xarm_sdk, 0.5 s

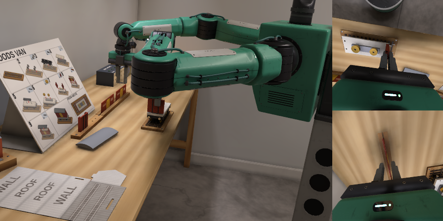R 720 73 86, 0 0 -100, -96 -29 0, 21. L 435 264 96, -1 -1 -100, -27 96 -1, 4. Base. Camera -123 1309 463, 42 -85 -32, -88 -47 8
right.set_servo_cartesian([720.1, 73.0, 86.4, 179.8, -0.2, -73.0])
right.set_gripper_position(165)
left.set_servo_cartesian([434.7, 263.8, 96.2, -179.5, -0.5, -164.0])
left.set_gripper_position(34)
base.move(0.0, 0.0, 0.0)

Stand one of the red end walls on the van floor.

right.set_servo_cartesian([720.0, 72.9, 86.5, 179.8, -0.2, -73.0])
left.set_servo_cartesian([434.9, 263.5, 93.9, -179.5, -0.5, -164.1])
left.set_gripper_position(4)
